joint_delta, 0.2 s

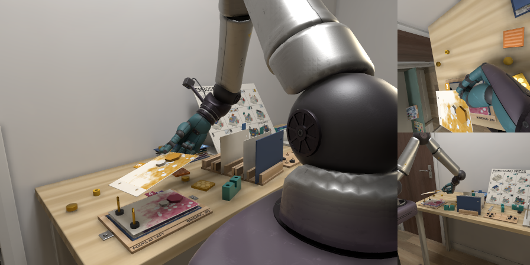R joints 26 39 -10 99 54 74 -14, 474 -64 125, -24 93 -27, 66 -5 -75, 0, tips 15 46 122, 23 51 125, 6 53 125, -10 43 56, -22 42 51. Torso joints 626. Base. Camera -23 296 298, 71 -67 -21, -69 -72 -3

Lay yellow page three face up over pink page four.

R509519503516541481434500t502516493i498490496m500492496r500500500l501499500 B500500500
